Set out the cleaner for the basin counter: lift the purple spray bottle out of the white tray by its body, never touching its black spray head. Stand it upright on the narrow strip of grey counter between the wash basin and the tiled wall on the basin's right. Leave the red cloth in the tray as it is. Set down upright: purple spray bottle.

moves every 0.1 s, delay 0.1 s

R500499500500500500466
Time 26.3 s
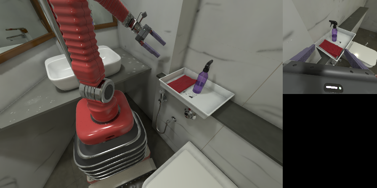C543 R534580439578559479463517409128

R503500497500498500500
R509503492499494500500
R516506486498489500500
R522509481498485501500
R525511476497483501500
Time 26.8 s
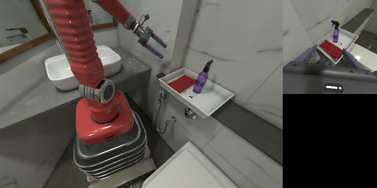C543 R540583434580559489477515404102

R528513473497482501500
R530514472496483500500
R530514471495484500500
R529515472494484501500
R529515472494485502500
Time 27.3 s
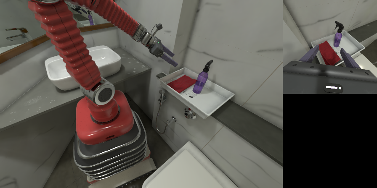C543 R556591420580560509507507400094

R530515472494485502500
R530515473495486502500
R529516474495486502500
R529516475495485502500
R530517476496483503500
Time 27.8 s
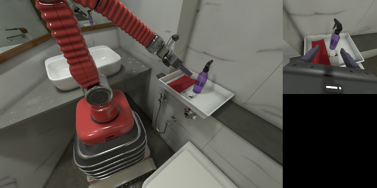C543 R571600406572565525534498406094

R529517479498483503500
R527518482498483503500
R524516487499485503500
R519514493500486503500
R513510498501489501500
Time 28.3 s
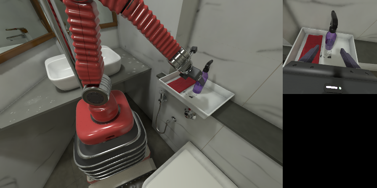C543 R585610398558569543560499420094

R509508501501492501500
R504504502
R501501501500498500500
hold
hold
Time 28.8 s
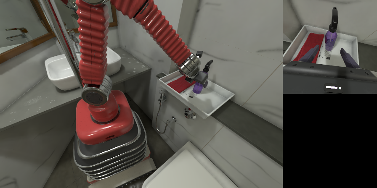C543 R587612398554569548566500425094

hold
hold
R500498501
R500497501
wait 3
R509510508
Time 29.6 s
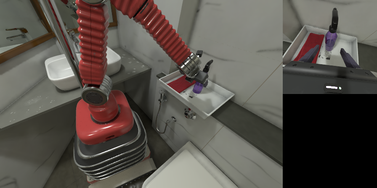C543 R587612398554569548566500425094

R519521516501501499500
R525531523
R527531524
R525529522501500499500
R521524518
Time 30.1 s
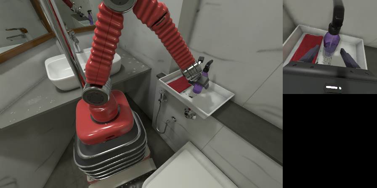C543 R599626409555568548566500425094

R515517514501501499500
R511511510
R506505505
hold
hold
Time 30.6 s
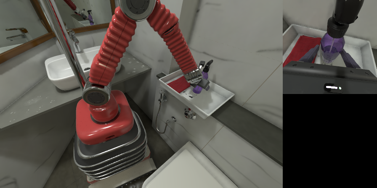C543 R604632414556568548565500424094

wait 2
R499499500500500500460
R499499500500500500460
R500498500500500500460
hold
R500499500500500500460
R500499500500500500467
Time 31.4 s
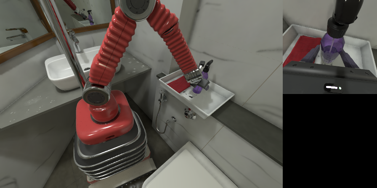C543 R604632414556568548565500424078

hold
hold
hold
hold
R499497499500500500492
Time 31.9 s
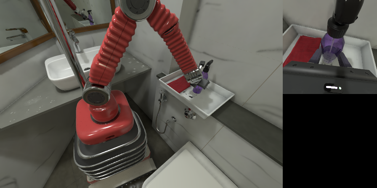C543 R604632414556568548565500424056

R499488499
R500477500
R500465500
R500459500
R499461499
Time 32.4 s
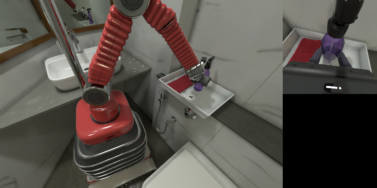C543 R604622414556568548565500424056

R499470500
R500483500
R500493500
hold
hold
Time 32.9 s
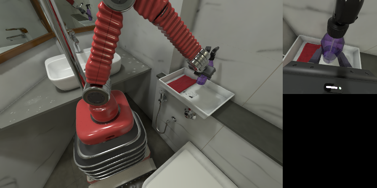C543 R604612413556568548565500424056

R488495502
R475492505499499500500
R461491508499496500500
R453494511499494501500
R447496515499491501500
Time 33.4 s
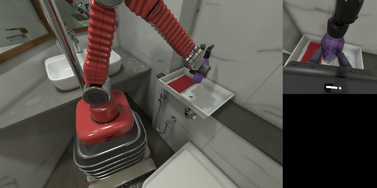C543 R592610416554568549568500426056

R446499519499488502500
R446500521499487502500
R447500524499487502500
R448499526499486501500
R449499528499486501500
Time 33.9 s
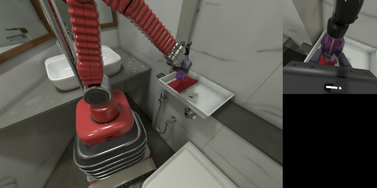C543 R565610426542570558581500441056

R450499530500486501500
R451499532500486501500
R453499535500486501500
R454499536500487501500
R455499538500487501500
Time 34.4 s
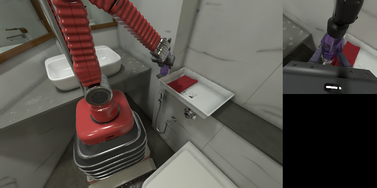C543 R540610443527571565593499462056

R456498539500486501500
R458498540500486500500
R460498541501486500500
R461499543501486500500
R462499544501486501500
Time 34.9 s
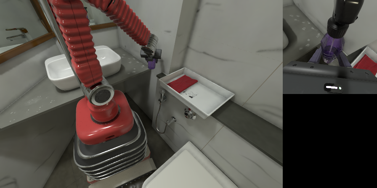C543 R517610463511571569599499485056

R463500544501487501500
R465501545501487501500
R466503546501487500500
R467505546501486500500
R468507546502486501500
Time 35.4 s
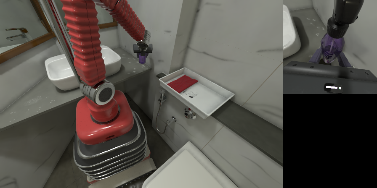C543 R499612487494571570600499509056

R470509547502487501500
R471511547502487501500
R472514546501488500500
R474518546501489500500
R475521545502490501500
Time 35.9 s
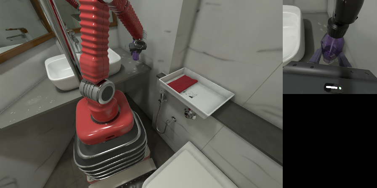C543 R483618511478570568595500531056

R478525541502493501500
R482527536502496501500
R487527528501498500500
R491525520501499500500
R495519513
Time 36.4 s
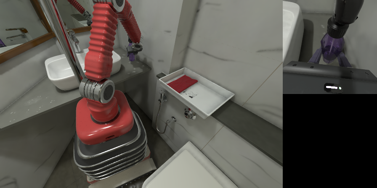C543 R474632529471569567592500540056

R497513507
R499506503
hold
hold
hold
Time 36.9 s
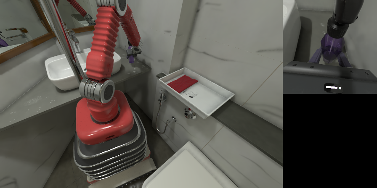C543 R473638532471568567592500540056

R500500499
R500502500
R500503500
R500503500
R499504499
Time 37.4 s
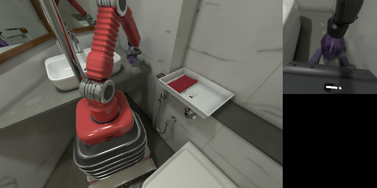C543 R473639532471568567592500540056

R499504499
R500504500
R500498500
hold
hold
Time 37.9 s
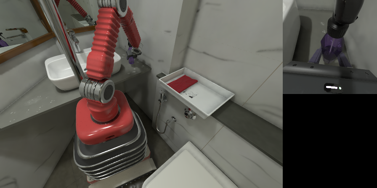C543 R473640532471568567592500540056

hold
hold
hold
R500499500500500500532
hold
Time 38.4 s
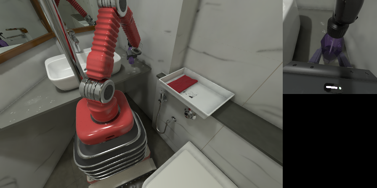C543 R473640532471568567592500540056

hold
hold
hold
hold
hold
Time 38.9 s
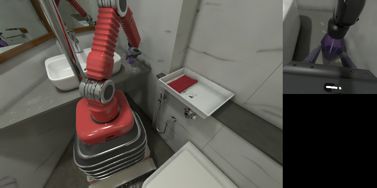C543 R473640532471568567592500540085

hold
R500497498
R503491492
R507484485
R510477477499500500500
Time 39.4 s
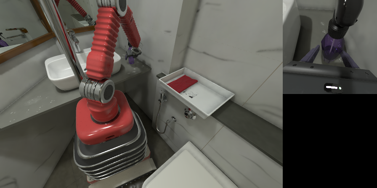C543 R474638529471568567592500540088

R511472472
R513468469
R514467468498500499500
R513469470
R511473474
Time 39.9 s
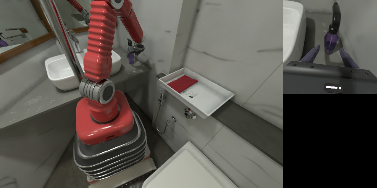C543 R480623514472569566592500540088

R508479479
R506484485499500500500
R504491492
hold
hold
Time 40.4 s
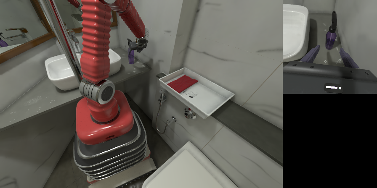C543 R484615506472570566592500540088

hold
hold
hold
hold
hold
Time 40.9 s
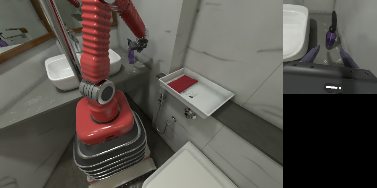C543 R484615506472570565592500540088

hold
hold
hold
hold
hold
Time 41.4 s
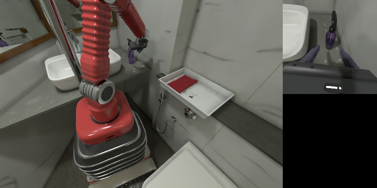C543 R484615506472570565592500540088

done
